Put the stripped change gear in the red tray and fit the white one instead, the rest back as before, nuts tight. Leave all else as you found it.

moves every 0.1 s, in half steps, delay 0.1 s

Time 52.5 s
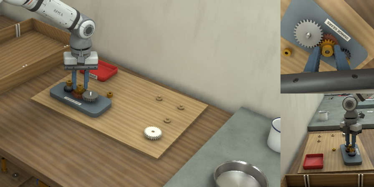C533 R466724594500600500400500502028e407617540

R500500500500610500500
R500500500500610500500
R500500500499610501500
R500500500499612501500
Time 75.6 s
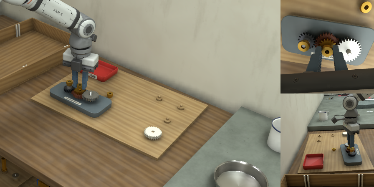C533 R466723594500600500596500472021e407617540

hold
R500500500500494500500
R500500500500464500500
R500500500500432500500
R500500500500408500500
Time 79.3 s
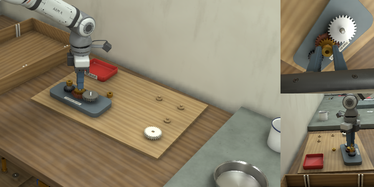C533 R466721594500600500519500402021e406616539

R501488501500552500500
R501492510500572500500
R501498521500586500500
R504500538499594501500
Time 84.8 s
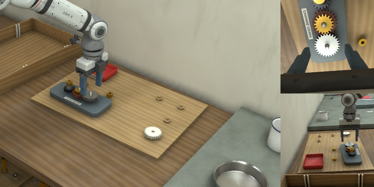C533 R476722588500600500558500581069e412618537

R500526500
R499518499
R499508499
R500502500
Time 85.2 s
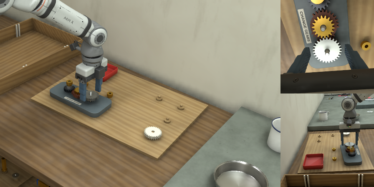C533 R475727588500600500558500581069e413620539

hold
R500500500500502500477
hold
hold
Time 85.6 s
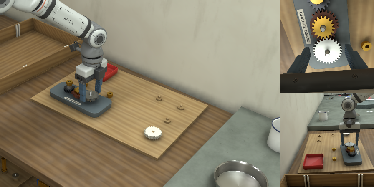C533 R475727588500600500559500581069e413620539

hold
hold
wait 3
R501496499
R501490499
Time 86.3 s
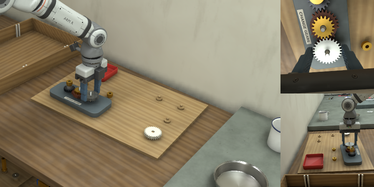C533 R475727588500600500559500581057e413620539

R500478500
R500468500
R500466500
R500474500
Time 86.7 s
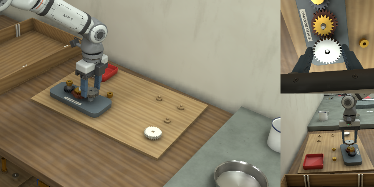C533 R475723588500600500559500581057e412619538

R501484499
R506494494
R516498482
R527500468
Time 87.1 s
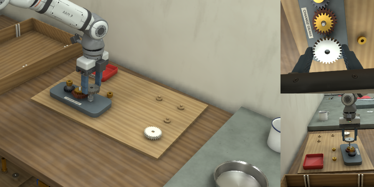C533 R476720587500600500559500581057e411618537

R545502451
R556508437
R562524432
R558540436
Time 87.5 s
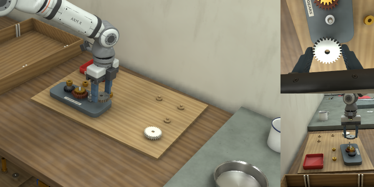C533 R488723574499600500559500581057e418620532

R545552451
R529552467
R516536482
R504518493
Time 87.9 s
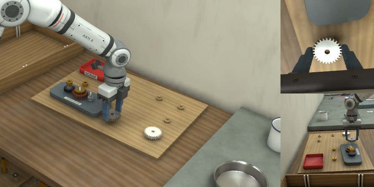C533 R495732566499600500559500581057e424624531

hold
R500500500
R500498500
hold
hold
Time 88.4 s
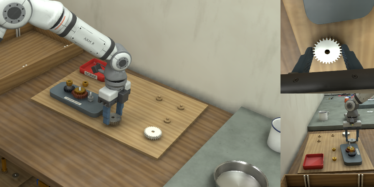C533 R496734566500600500559500581057e426625531

hold
R500502500
R499504499
R499508499
R500512500
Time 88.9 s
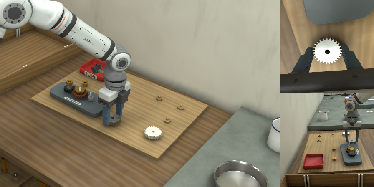C533 R496735566499600500559500581057e426626531

R500512500
R500508500499500499512
hold
hold
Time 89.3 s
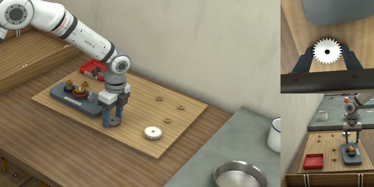C533 R496737566500600500559500581057e426626531

hold
hold
hold
R500494500
R499484501500500500481
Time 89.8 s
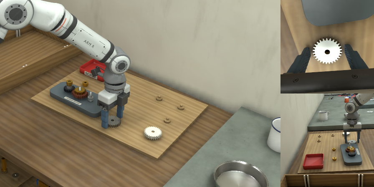C533 R496737566500600499559500581069e426626531

R496462504
R490444510500498500500
R473436526
R455442543501498501500
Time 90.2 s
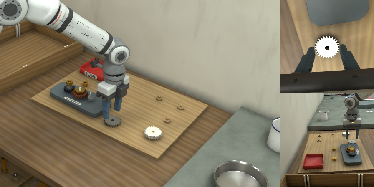C533 R494728568500600499558500581050e423623531

R438458557501496501500
R428476567500496500500
R425490572500496500500
R427498571500496500500
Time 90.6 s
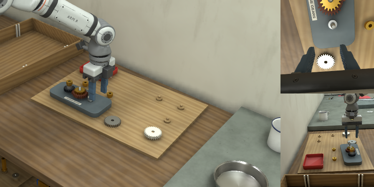C533 R480720581500600500556500583050e414618533

R434500561500496500500
R445500550
R465500533
R483500517
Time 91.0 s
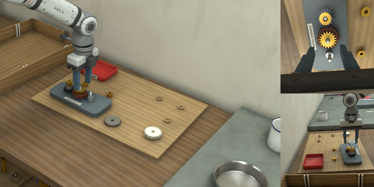C533 R467720593501600500554500584050e407616538

hold
hold
hold
R500502500500498500500
R500506500
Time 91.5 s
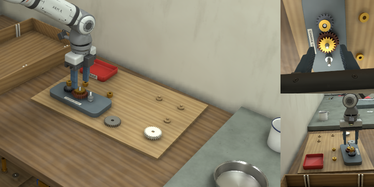C533 R466720594500600500554500584050e406616539

R500514500
R500524500
R499528499
R499526499
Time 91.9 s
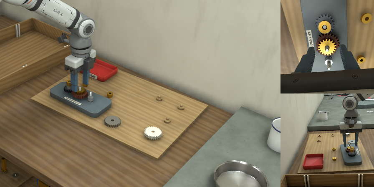C533 R466724594500600500554500584050e407617540

R500516500
R500508500
R500504500
hold
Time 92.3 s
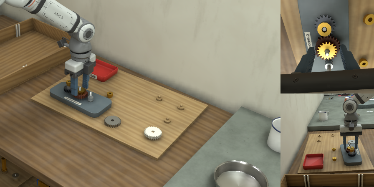C533 R466727594500600500554500584050e408618541

hold
R500500500500500500478
hold
hold
hold
